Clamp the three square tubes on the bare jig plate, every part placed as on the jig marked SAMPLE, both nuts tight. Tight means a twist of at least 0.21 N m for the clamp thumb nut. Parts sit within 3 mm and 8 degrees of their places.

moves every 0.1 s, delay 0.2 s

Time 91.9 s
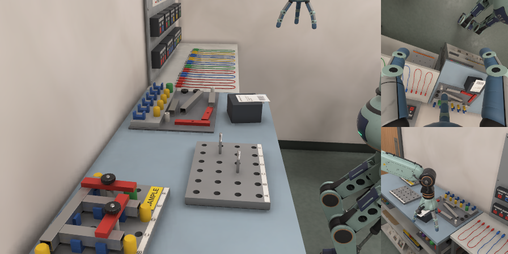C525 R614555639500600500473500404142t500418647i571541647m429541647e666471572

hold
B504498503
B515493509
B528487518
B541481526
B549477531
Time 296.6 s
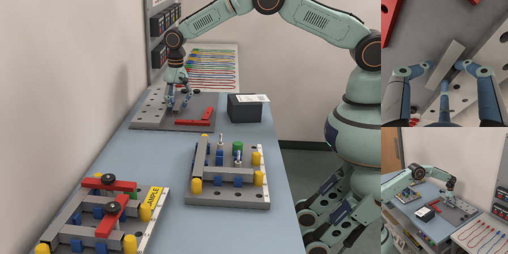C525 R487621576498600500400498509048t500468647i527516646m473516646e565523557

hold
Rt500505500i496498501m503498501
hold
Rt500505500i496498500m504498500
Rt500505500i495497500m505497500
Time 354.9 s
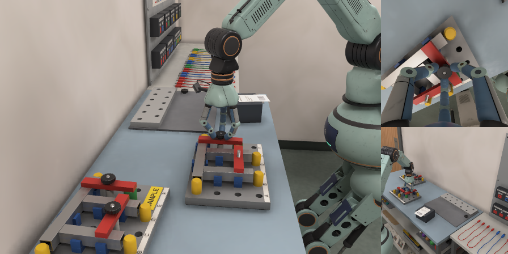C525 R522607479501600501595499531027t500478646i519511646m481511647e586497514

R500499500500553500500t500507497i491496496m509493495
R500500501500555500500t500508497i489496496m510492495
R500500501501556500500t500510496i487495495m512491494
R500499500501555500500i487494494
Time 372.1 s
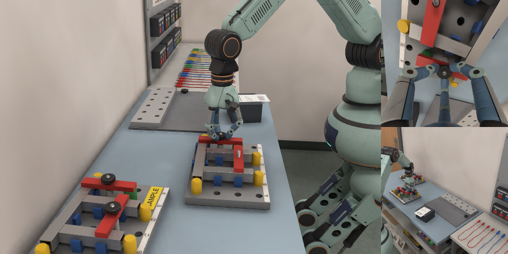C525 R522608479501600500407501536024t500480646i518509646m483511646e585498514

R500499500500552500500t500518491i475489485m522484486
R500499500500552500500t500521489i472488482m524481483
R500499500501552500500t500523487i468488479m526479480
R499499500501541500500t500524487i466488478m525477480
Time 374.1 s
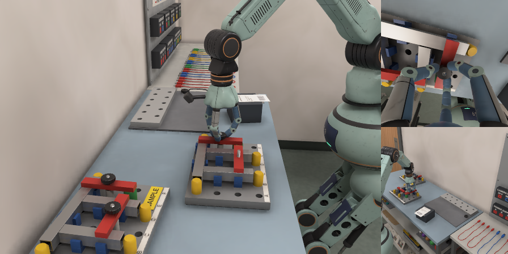C525 R522608479501600501538499593025t500480646i519504646m485516646e585498514

Rt500492500i505507500m491501500
Rt500492500i506508500m490499500
Rt500496500i503508500m493498500
Ri500505500
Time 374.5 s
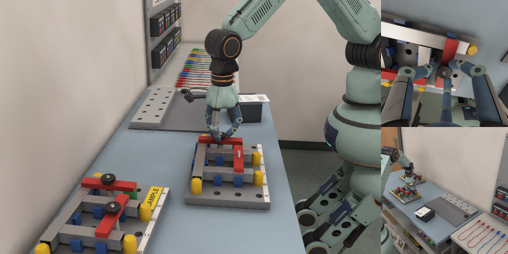C525 R522608479501600501539499592034t500475646i524506646m482518646e586498514

R500498500m499498500
R500494500i499501500
R499490504500499500500
R498486511500496500500
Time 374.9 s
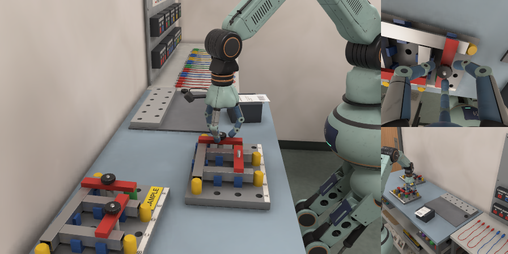C525 R522608479501600501539499592043t500470646i526514646m475516646e586498514

R496485521500492500500i500501500
R494487532500489500500
R492489541500486500500
R490491548500483500500
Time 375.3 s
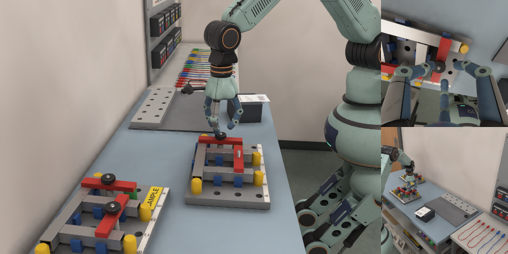C525 R522603482500600501535499594043t500470646i526514646m475515646e587495517

R490494552500481500500
R490496553500481500500
R490497553500481500500
R490498552501481500500
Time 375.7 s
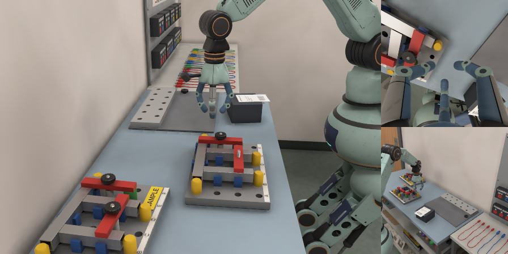C525 R518598503500600500510500600043t500470646i526515646m475515646e589491526

R490499553501481501500
R490499552500481501500
R490500552500481500500
R490502552501481500500
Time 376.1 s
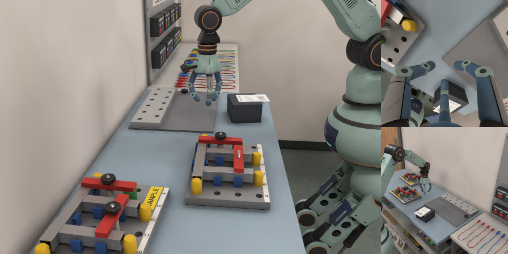C525 R513597527499600500481499598043t500470646i526515646m475515646e588490535

R489503553501481500500
R490503553501481500500
R490503552501481500500
R490504551501481500500
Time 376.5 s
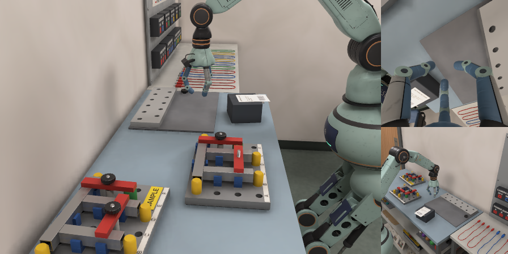C525 R509598549500600500454500589043t500470646i526515646m475515646e585493544

R490505552500481501500
R490506553500481501500
R490506553501481500500
R490507553501481500500
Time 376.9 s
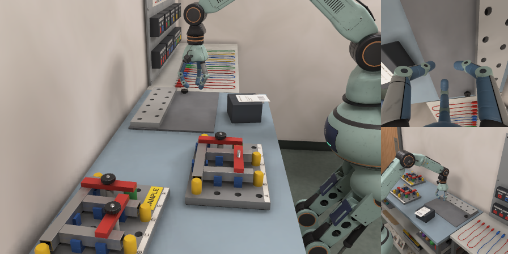C525 R505599572499600500431499572043t500470646i526515646m475515646e581498554

R490509552501482501500
R490511553501481501500
R490512552501481500500
R490514551501482500500
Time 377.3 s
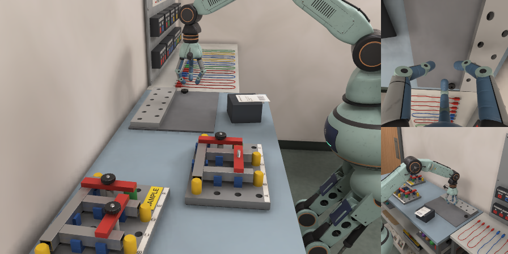C525 R501603595499600500413499550043t500470646i526515646m475515646e576508565

R491517547500483501500
R492519540500485501500
R494519531501489500500
R496518520501493500500
